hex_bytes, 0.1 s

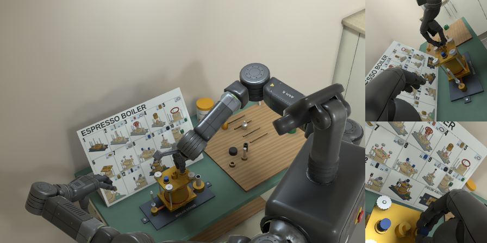R -68 1110 1021, 1 100 -1, -28 1 96, 9, tips 15 34 125, 24 57 126, 6 60 125, -10 41 60, -22 40 54. L -318 1072 857, 19 96 21, -61 28 -74, 96, tips 15 12 123, 21 -106 124, 4 -106 125, -13 -107 122, -28 -104 102. Base. Camera 1281, -4 66 75, 100 6 0

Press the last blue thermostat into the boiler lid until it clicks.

800800800800800800FFF80080080080080080080280B80F8027FE80D800800800800800800800800800000800800800800800800800800800800800800800800800800800800
